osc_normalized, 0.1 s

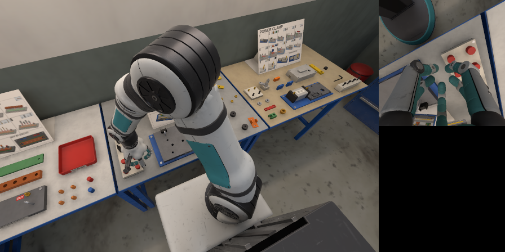R 387 243 98, 0 -1 -100, 98 17 0, 33, tips 0 -24 147, 23 -7 146, 14 20 147, -14 19 146, -23 -7 146. Base. Head -23 55. Camera 7 160 825, 52 -23 -82, -40 -92 0

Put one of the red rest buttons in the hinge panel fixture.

[-0.001, 0.047, -0.038, -0.001, 0.000, -0.028, 0.59, 0.000, 0.000, 0.000, 0.000, 0.000, 0.000, 0.000, 0.000, 0.000, 0.000, 0.000, 0.000, 0.000, 0.000, 0.000, 0.000, 0.000, 0.000, 0.000, 0.000]
